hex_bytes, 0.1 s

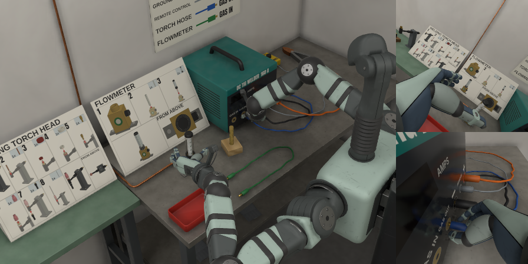R 125 1263 1577, -56 67 48, 80 31 50, 14, tips 13 21 105, 13 58 105, 5 37 64, -8 34 56. L -77 1027 1128, 15 23 96, 98 -13 -12, 81, tips 13 10 103, 18 -89 104, 3 -89 105, -11 -90 102. Base. Camera 1322, -4 65 76, 100 6 0

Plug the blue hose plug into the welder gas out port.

7FB8087E68178047D2D5B8008008008008008008027FE7EC800800800802804802800800800000800800800800800800800800800800800800800800800
